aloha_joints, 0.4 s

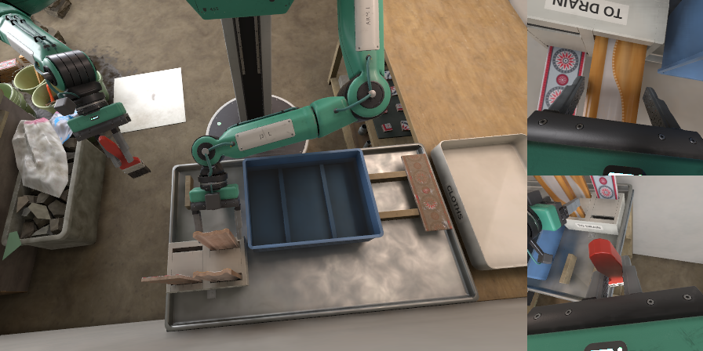R joints 0 70 -13 136 44 -55 33, 498 -315 999, 67 26 -69, 35 -94 -1, 19. L joints 61 4 -91 83 2 -80 91, 676 -103 901, 85 2 -52, -2 100 0, 83. Torso joints 697. Base. Camera 815 12 1570, -40 0 -92, 7 100 -3
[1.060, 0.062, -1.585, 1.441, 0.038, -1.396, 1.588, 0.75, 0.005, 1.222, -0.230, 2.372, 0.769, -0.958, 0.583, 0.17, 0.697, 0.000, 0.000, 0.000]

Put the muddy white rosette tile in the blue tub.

[1.047, 0.111, -1.546, 1.649, 0.057, -1.565, 1.647, 0.75, 0.007, 1.221, -0.230, 2.372, 0.770, -0.960, 0.582, 0.00, 0.697, 0.000, 0.000, 0.000]
